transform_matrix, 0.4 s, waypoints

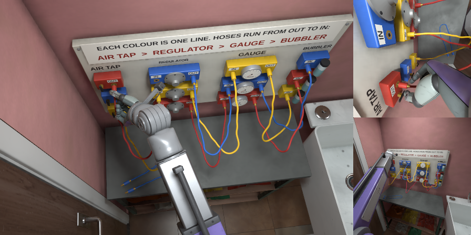R 792 206 435, 77 63 -13, -2 -18 -98, 8, tips 15 29 122, 15 66 123, 6 36 86, -9 31 78, -18 32 70. Base. Camera 327 128 1277, 38 -9 -92, -24 -97 0
matrix: 0.643 -0.022 0.765 0.792 -0.756 -0.177 0.630 0.206 0.122 -0.984 -0.130 0.435; gripper: 0.008; thumb: 0.015 0.029 0.122; index: 0.015 0.066 0.123; middle: 0.006 0.036 0.086; ring: -0.009 0.031 0.078; little: -0.018 0.032 0.070
base: 0.000 0.000 0.000

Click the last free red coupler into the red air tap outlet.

matrix: 0.643 -0.022 0.765 0.793 -0.756 -0.177 0.630 0.206 0.122 -0.984 -0.131 0.435; gripper: 0.000; thumb: 0.015 0.037 0.122; index: 0.015 0.063 0.123; ring: -0.009 0.031 0.077
